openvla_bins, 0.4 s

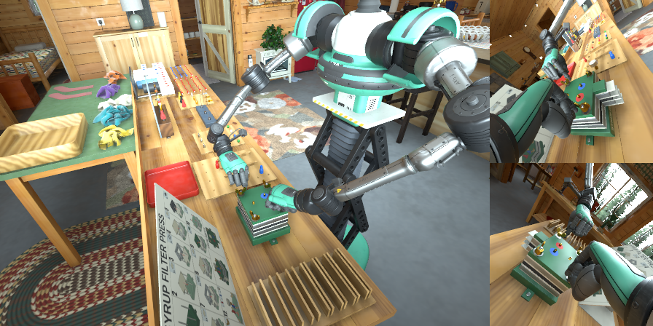R -1 87 916, 23 93 30, 47 17 -86, 0, tips 21 44 80, 18 43 123, 6 43 75, -10 40 66, -22 39 60. L 104 142 829, -19 64 75, 67 64 -38, 0, tips 21 -43 80, 18 -44 123, 7 -44 74, -10 -40 66, -22 -38 60. Base. Camera 719, -5 -81 -58

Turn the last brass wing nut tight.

122 138 114 128 128 128 0 128 128 128 128 129 128 128 128 128 128 128 128 128 128 128 137 118 142 128 128 128 0 128 128 128 128 128 128 128 128 128 128 128 128 128 128 128 128 128 128
